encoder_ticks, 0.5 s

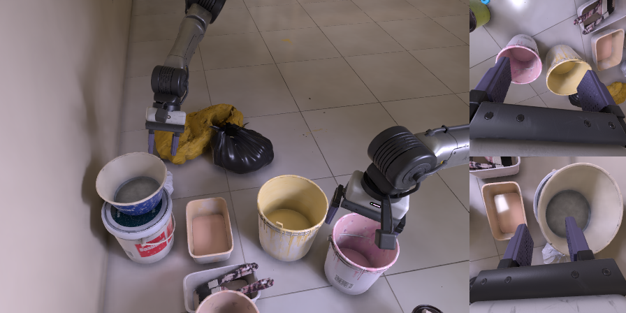R joints 22 26 -55 86 -149 44 -24, 500 -96 357, 44 40 -80, 87 -40 28, 47. L joints -21 34 0 121 31 -87 -131, 298 361 419, 13 -3 -99, 53 -84 10, 94. Torso joints 32. Base. Camera 681 520 953, -39 -58 -71, -83 55 0
2302,2346,1428,3029,354,2548,1776,47,1807,2433,2050,3422,2399,1056,558,94,32,0,0,2048

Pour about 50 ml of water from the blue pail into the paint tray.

2320,2271,1398,2836,383,2431,1711,38,1808,2432,2050,3422,2399,1056,558,94,32,0,0,2048
